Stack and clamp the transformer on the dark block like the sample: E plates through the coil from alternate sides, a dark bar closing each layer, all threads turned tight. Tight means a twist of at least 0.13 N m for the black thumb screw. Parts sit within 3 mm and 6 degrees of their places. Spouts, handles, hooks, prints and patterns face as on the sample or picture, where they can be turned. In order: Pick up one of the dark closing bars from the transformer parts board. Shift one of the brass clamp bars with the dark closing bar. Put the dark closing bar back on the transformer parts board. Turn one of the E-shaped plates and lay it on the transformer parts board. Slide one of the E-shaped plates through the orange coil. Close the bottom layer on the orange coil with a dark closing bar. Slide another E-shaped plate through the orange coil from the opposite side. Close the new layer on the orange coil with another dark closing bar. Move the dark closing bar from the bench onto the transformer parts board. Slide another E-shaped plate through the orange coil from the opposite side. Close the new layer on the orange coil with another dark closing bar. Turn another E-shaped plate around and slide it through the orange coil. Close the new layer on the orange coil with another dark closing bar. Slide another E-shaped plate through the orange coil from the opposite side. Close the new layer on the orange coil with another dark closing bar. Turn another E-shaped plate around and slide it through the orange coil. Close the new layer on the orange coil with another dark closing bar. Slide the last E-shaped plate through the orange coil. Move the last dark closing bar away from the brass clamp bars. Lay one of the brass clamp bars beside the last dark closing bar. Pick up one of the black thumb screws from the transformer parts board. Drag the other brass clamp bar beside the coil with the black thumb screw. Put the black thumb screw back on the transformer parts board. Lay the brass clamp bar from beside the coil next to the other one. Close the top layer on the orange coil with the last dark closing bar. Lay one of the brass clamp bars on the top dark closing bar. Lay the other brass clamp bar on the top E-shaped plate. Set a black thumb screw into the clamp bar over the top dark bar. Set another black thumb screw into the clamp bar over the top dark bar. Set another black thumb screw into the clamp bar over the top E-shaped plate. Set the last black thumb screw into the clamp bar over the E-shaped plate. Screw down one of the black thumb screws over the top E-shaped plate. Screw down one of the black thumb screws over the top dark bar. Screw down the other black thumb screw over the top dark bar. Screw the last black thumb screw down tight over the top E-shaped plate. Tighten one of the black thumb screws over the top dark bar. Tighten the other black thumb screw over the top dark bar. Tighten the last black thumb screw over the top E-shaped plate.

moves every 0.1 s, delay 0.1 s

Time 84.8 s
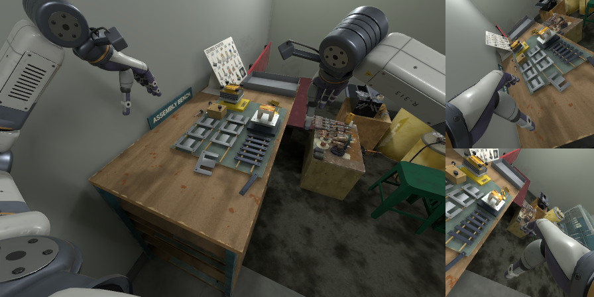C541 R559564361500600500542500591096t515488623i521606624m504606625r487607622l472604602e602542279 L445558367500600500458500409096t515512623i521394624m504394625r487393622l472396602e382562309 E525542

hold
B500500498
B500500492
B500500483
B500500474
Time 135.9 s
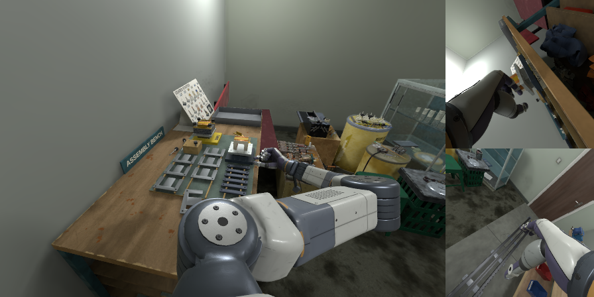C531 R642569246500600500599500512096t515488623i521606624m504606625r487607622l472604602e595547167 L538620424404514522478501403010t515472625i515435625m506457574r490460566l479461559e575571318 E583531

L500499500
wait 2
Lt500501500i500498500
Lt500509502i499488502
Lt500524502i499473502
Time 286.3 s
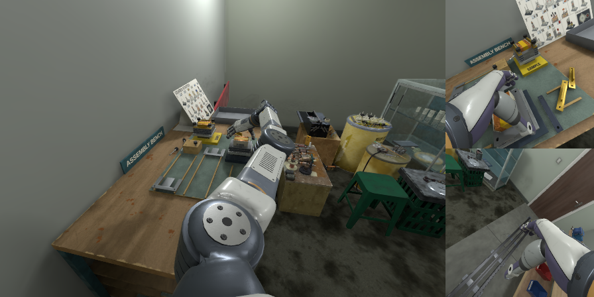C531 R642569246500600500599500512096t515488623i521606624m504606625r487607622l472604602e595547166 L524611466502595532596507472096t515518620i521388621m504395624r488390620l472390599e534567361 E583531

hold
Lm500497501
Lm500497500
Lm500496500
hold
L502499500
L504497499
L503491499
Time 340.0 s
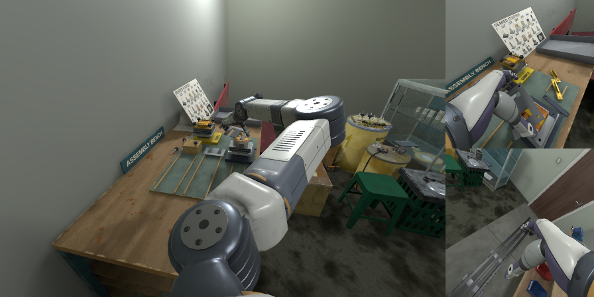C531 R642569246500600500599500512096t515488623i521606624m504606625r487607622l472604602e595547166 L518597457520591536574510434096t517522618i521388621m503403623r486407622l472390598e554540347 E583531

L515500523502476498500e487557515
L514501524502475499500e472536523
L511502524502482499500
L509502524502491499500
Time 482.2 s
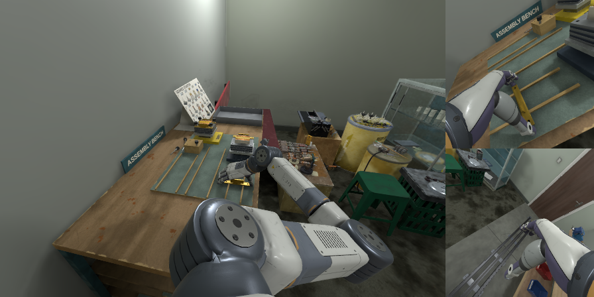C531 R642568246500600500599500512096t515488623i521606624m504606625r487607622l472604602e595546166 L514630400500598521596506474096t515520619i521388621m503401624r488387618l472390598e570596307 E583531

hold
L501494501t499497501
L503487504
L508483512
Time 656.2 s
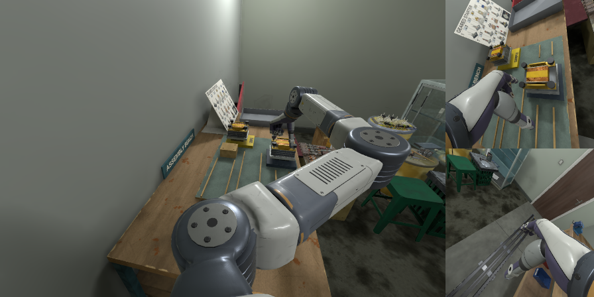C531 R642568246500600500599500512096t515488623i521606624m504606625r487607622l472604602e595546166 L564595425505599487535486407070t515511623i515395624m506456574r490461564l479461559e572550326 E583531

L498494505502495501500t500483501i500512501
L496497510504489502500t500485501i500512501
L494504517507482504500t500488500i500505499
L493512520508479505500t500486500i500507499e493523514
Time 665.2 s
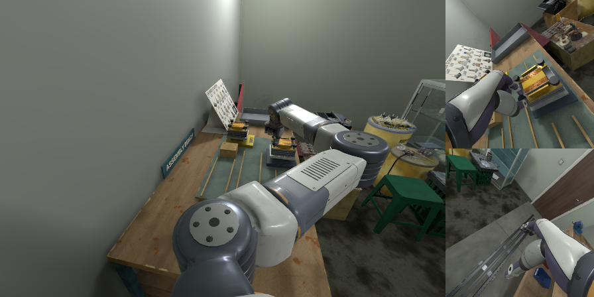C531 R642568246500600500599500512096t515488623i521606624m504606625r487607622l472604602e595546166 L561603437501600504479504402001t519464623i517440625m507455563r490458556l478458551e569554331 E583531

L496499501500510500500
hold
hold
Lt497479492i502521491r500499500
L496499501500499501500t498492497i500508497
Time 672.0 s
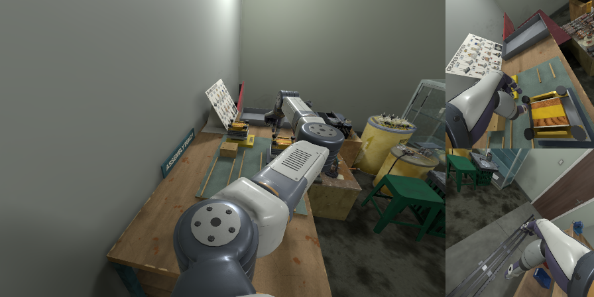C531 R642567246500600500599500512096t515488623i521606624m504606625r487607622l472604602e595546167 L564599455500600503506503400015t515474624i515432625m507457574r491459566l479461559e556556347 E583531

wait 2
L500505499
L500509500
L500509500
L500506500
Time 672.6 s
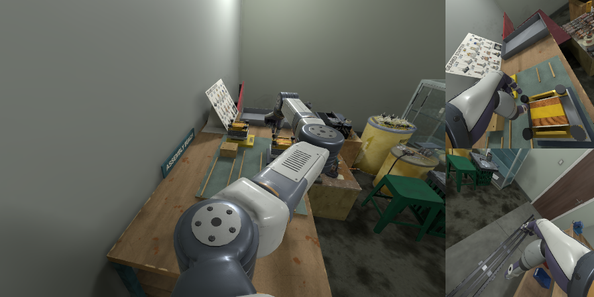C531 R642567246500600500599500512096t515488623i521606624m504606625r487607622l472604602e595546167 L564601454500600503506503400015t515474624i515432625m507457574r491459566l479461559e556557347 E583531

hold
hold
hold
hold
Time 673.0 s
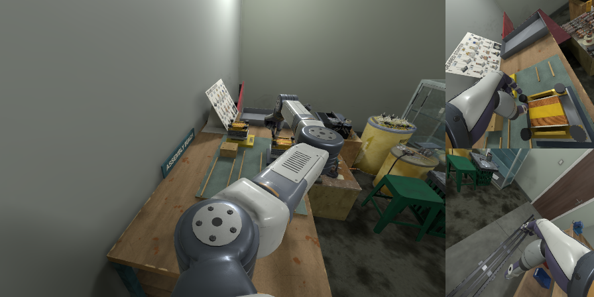C531 R642567246500600500599500512096t515488623i521606624m504606625r487607622l472604602e595546167 L564602454500600503506503400015t515474624i515432625m507457574r491459566l479461559e557558347 E583531

Lt500496500i500504500
hold
L500501501500501500500t500496500i500504500
Lt500496500i500504500
L500501500500502500500i500504500e501494499
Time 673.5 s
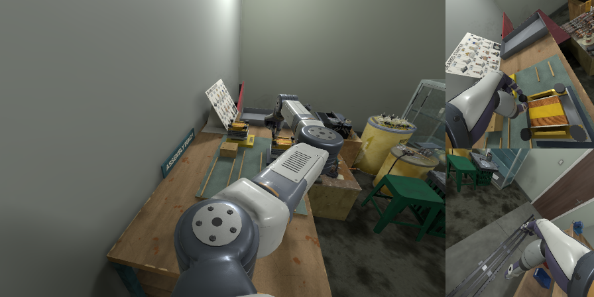C531 R642567246500600500599500512096t515488623i521606624m504606625r487607622l472604602e595546167 L564603455500600503506503400009t515470624i515435625m507457574r491459566l479461559e556558347 E583531

L500500500500503500500t500497500i500502500e501494499
L500499500500506500500t500496499i501505499
L500500500500511500500t501485495i503517494m500500498r500500498l500500498
L500500500500522500500t503474489i505527488m500500497r500500497
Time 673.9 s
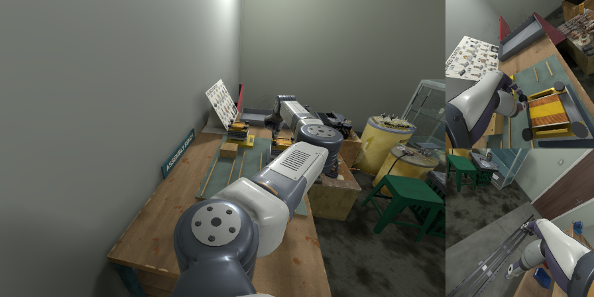C531 R642568246500600500599500512096t515488623i521606624m504606625r487607622l472604602e595546166 L564603455500600503499503400007t515468624i515437626m507457574r491459566l479461559e556557347 E583531

L500500500500533500500t503472488i505529487m500500497l500500497
L500500500500538499500t502475490i505526489m500500497r499500497
L500499500500540499500t501484494i503518493m500500497r499500497l501499498
L500499500501540500500t501486495i503517494m500500497l501499498
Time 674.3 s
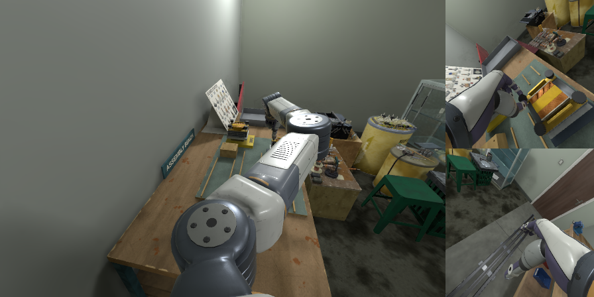C531 R642568246500600500599500512096t515488623i521606624m504606625r487607622l472604602e595546166 L564604455502600503454503411004t516467624i515438625m507456570r490460562l479460556e552551351 E583531

L500500499502540501500m500500497r500500497l500499498
L501500498505540504500m500500497l500500498e460502524
L501499498508537505500
L501499498506523503500t500482494i503519493m500500497r500499497l500499498
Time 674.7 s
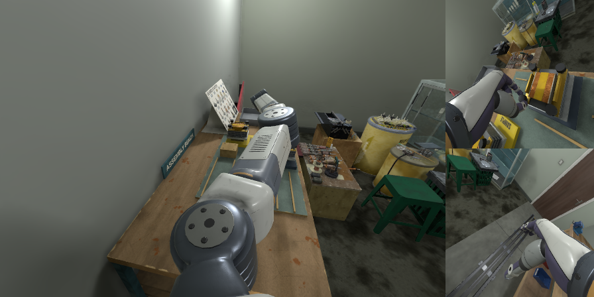C531 R642568246500600500599500512096t515488623i521606624m504606625r487607622l472604602e595546166 L564604454500600507413503451005t516467624i515438625m507456566r490460559l479460553e536551360 E583531

L501500498503509501500t500481493i504521492r500499498l500499498
Lt499479492i504522491m500499498r500499498
Lt500477491i505525490r500499499
Lt500481493i503520492
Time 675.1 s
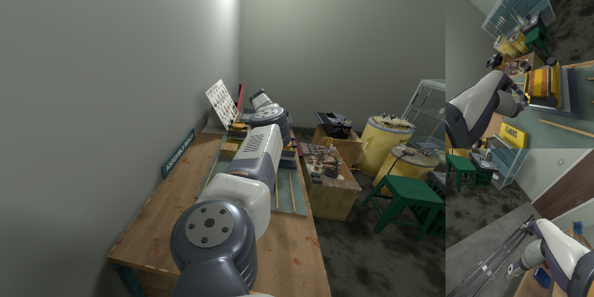C531 R642568246500600500599500512096t515488623i521606624m504606625r487607622l472604602e595546166 L564604454500599512407504464005t516467624i515438625m507456564r490459557l478459551e531552363 E583531

Lt500493498i501507498
Lt500501500i500499500m500501501r500501501
L501499499499499500500t500503500i500497500
L500499499499498500500t500504500i500496500
L499500500500498500500t501502500
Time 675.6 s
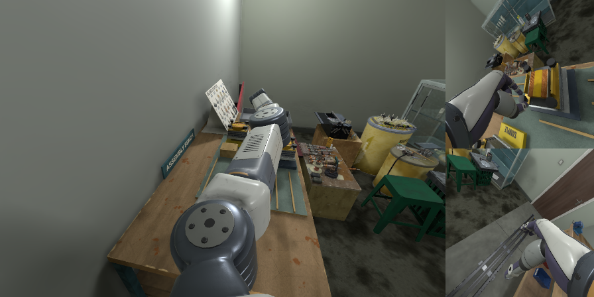C531 R642568246500600500599500512096t515488623i521606624m504606625r487607622l472604602e595546166 L564603454500599511407504463009t516470624i515436625m507456564r490459557l478459551e531552363 E583531

L500501501500495500500t500502500m500500501r500500501l500500501
L501501501499482499500t500502500m500500505r500501503l500500503
L500500501499467498500t499502500i500499500m499500506r500501506l500501503
L501499499498458497500m499500506l501502505
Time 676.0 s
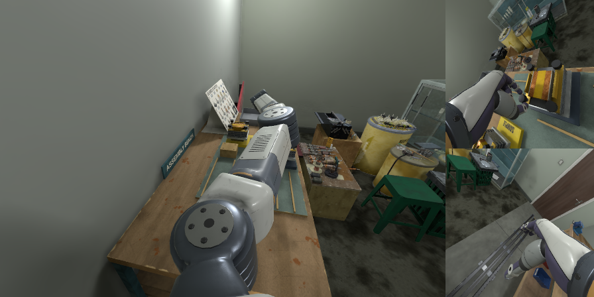C531 R642568246500600500599500512096t515488623i521606624m504606625r487607622l472604602e595546166 L564604454499600510415505447012t516472624i515433625m507457567r490460559l478459553e537550360 E583531

L500499499498454497500t499502500m499500505r500501503l500501503e540500472
L499500501498452497500r500500502l500500503
L499500502498454497500r500500502l500500502
L500501501498456498500m500500502
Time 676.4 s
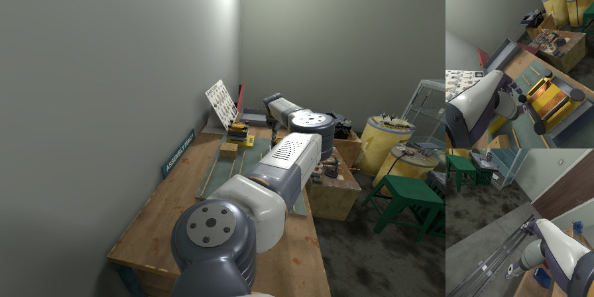C531 R642568246500600500599500512096t515488623i521606624m504606625r487607622l472604602e595546167 L564604454499600506465505406015t516474624i515432625m506457573r490461564l478460557e553550350 E583531

L500500501499463498500r500499502l501501502
L500500501500479499500
hold
Lt500500501
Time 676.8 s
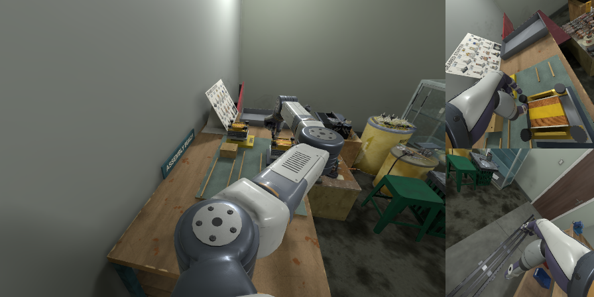C531 R642568246500600500599500512096t515488623i521606624m504606625r487607622l472604602e595546166 L564604455500600504506504400015t515474624i515432625m506457574r490460566l479461559e557558346 E583531

hold
Lt500496500i500504500
Lt500495500
L500500500500501500500t500495500i500504500
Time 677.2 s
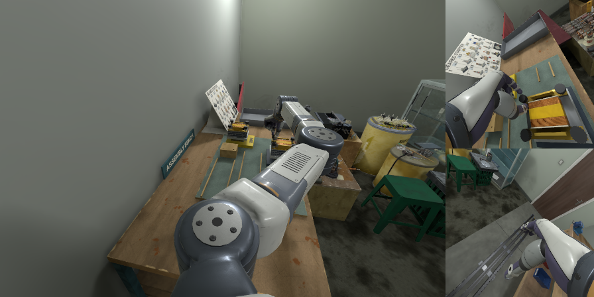C531 R642568246500600500599500512096t515488623i521606624m504606625r487607622l472604602e595546166 L564604455500600504506504400012t515473624i515434625m506457574r490460566l479461560e557558346 E583531

Lt500496500i500504500
L500500500500501500500t500496500i500504500
L500500500500502500500t500499500i500501500
L500500500500504500500t501490497i501509497m500499499r500500499l500500499
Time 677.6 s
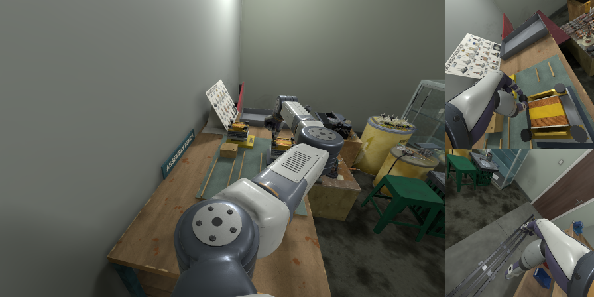C531 R642568246500600500599500512096t515488623i521606624m504606625r487607622l472604602e595546166 L564604455500600504505504400007t515469625i515437626m506457574r490460566l479461560e557558346 E583531

L500500500500507500500t502479492i503520492m500500497r500500497l500500497
L500500500500512500500t503470487i505529487
L500500500500521500500m500500497r500500497e495484504
L500500500500528500500i505528487m500500497r500500497l501499498
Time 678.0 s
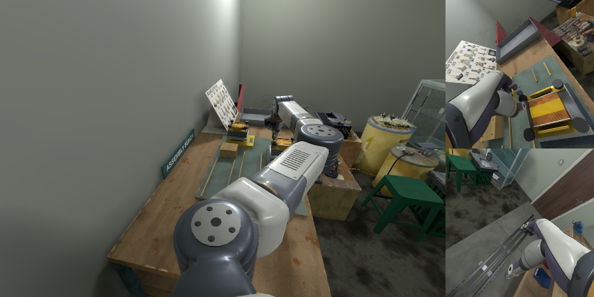C531 R642568246500600500599500512096t515488623i521606624m504606625r487607622l472604602e595546166 L564604454500600504491504400004t515467624i516438625m506457572r490460563l479461557e556557347 E583531

L500499500500531499500m500500497l501499498
L501500500500532500500m500500497r500500497l501499498
L501500500500531500500i504529487m500500497r500500497l500500498
L501499499500527500500
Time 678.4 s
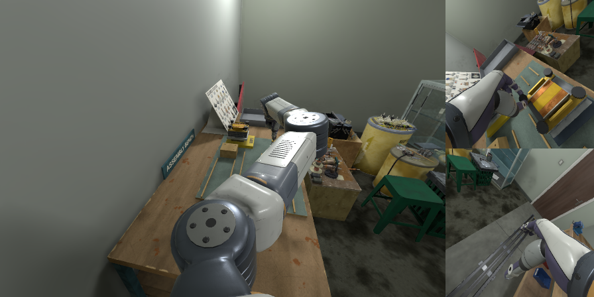C531 R642569246500600500599500512096t515488623i521606624m504606625r487607622l472604602e595546166 L564604455501600504450504414004t517466624i517438625m506456568r491460560l479460555e551551351 E583531

L501499499500516500500m500500497r499499497l500500498
hold
Lt499472488m500500497l500499498
hold
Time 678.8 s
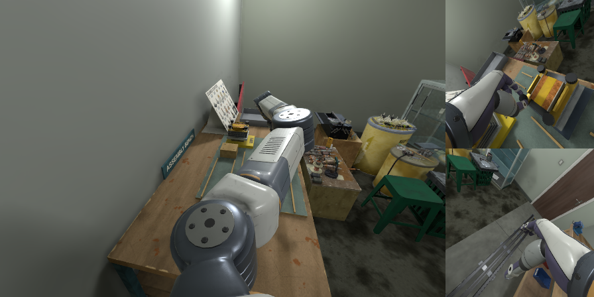C531 R642569246500600500599500512096t515488623i521606624m504606625r487607622l472604602e595546166 L564604455502600503434504425004t518466624i516438625m506456565r490459557l479460552e544550356 E583531

L502500499499503500500t498473488i505529486m500499498r500499499l500499499
L502500499499511500500
L502499499501518500500
L502500498503521502500m500499500r500498499
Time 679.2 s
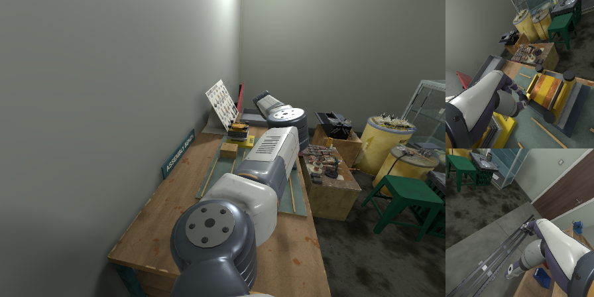C531 R642569246500600500599500512096t515488623i521606624m504606625r487607622l472604602e595546166 L564604455502600503427504432004t518466624i515438625m506455563r490458556l478459551e541550358 E583531

L502500497505522504500
L502499497506523504500
L502500497505519503500
L501500498503511501500t496473488
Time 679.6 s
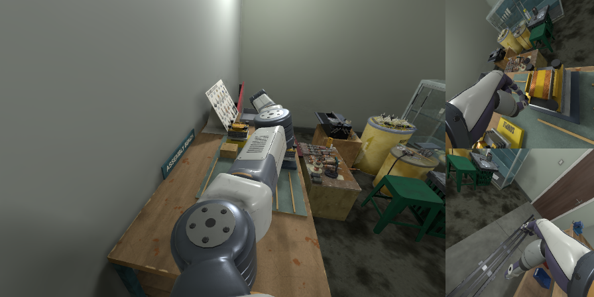C531 R642569246500600500599500512096t515488623i521606624m504606625r487607622l472604602e595546166 L564604455500600510409504458004t519466624i515438625m506455563r490457556l478459551e534552362 E583531

hold
hold
Lt497477491i505526489
Lt498490497i502511497
Lt500501500i500499500
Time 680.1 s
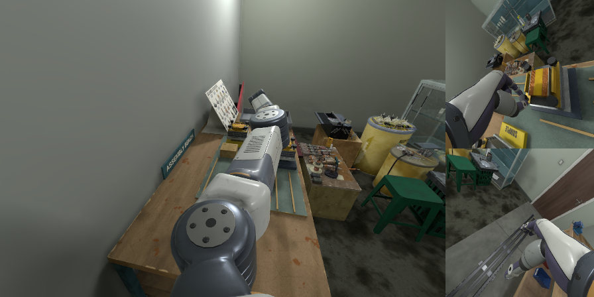C531 R642569246500600500599500512096t515488623i521606624m504606625r487607622l472604602e595546166 L564604455500599512407504463005t519466624i515438625m506455563r490457556l478459551e531553363 E583531

L501500498499499501500t500503500i500497500
Lt500504500i500496500
L500500500500499500500t500503500i500496500
L500500501500498500500i500499500
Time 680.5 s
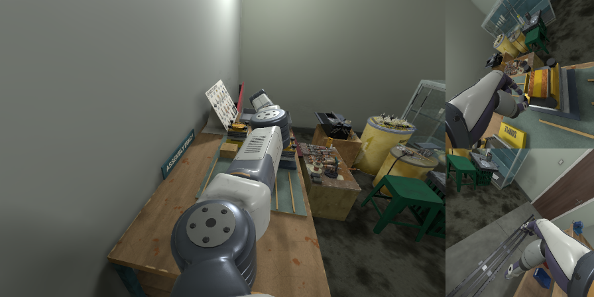C531 R642569246500600500599500512096t515488623i521606624m504606625r487607622l472604602e595546166 L564604454499599511407503463010t519470624i515434625m506455563r490457556l478459551e532553363 E583531

L500500501500495500500t499503500i500499500m500501505r500501502l501502502e507494496
L500500500499482499500t498503500m500501506r500502506l500502505e526487486
L500500500498468497500t498503500m500501504r500502504l501502505
L501499499498459497500t498502500m500502504r500503504l500501503
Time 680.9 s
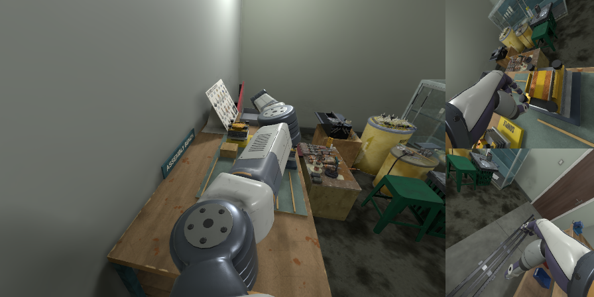C531 R642568246500600500599500512096t515488623i521606624m504606625r487607622l472604602e595546166 L564604454499600510415505447014t517473624i515433625m506456567r490458559l478461554e537550360 E583531

L500500500498454498500t498501500m500501504r500502504l500500502
L499500501498452498500m500501504l500500502
L499501501498454497500e524515481
L500500501499456497500m500500502r500500502l501500502
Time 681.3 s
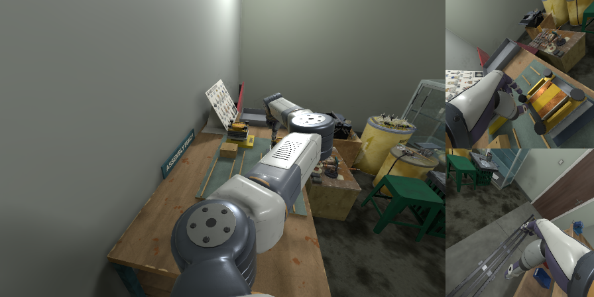C531 R642568246500600500599500512096t515488623i521606624m504606625r487607622l472604602e595546166 L564604454499600505466505406014t515474624i515432625m506457572r490461564l478461557e553550350 E583531

L500500501499464498500
L500500501500480499500m500499502r500499501
L500500501500493500500r500499501l500500501
L500500500
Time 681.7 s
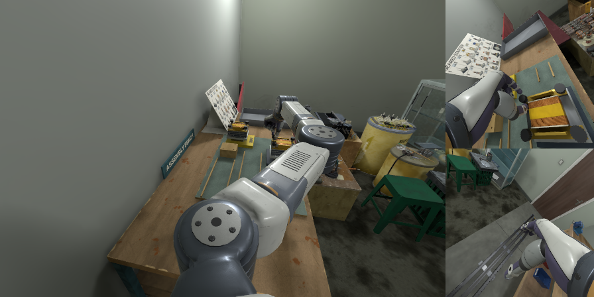C531 R642568246500600500599500512096t515488623i521606624m504606625r487607622l472604602e595546166 L564603455500600504506504400015t515474624i515432625m507457573r490460565l479461559e557557346 E583531

hold
Lt501496500i500505500
Lt500496500
L500500500500501500500i500505500
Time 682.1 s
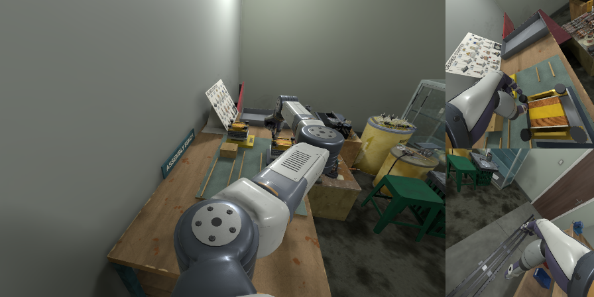C531 R642568246500600500599500512096t515488623i521606624m504606625r487607622l472604602e595546166 L564603455499600504507504400012t515473624i515435626m507457574r490460566l479461560e557557346 E583531

Lt500497500i500505500
L500500500500502499500t500497501i500501500
Lt500497500
L500500499499503500500t500499500i501505499
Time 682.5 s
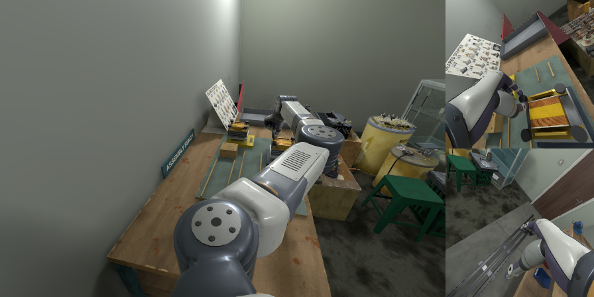C531 R642568246500600500599500512096t515488623i521606624m504606625r487607622l472604602e595546166 L564603455500600504504504400008t515469625i515437626m507457574r490460566l479461560e557557346 E583531

L500501500500507500500t501487496i503517495m500500498r500500498l500500498
L500501500500513500500t503477491i505528489m500500497r500500497l501500497
L500500499500521500500t503471487i506532485m500500497
L501500499500528500500m500500497r500500497l501499497e489480510
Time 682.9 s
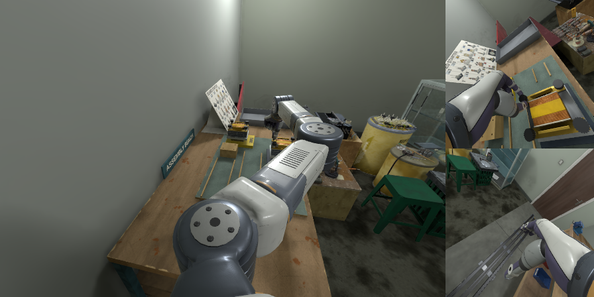C531 R642568246500600500599500512096t515488623i521606624m504606625r487607622l472604602e595546166 L564604454500600504491504400004t516467624i515439626m507456572r490460564l479461557e556555347 E583531

L501500500500531500500t501472488i506532485m500500497r500500497
L501500499500532500500t499473488m500500497l500500498
L502500499500532500500t496473488m500500497r500500497l500500498
L503500499500527499500
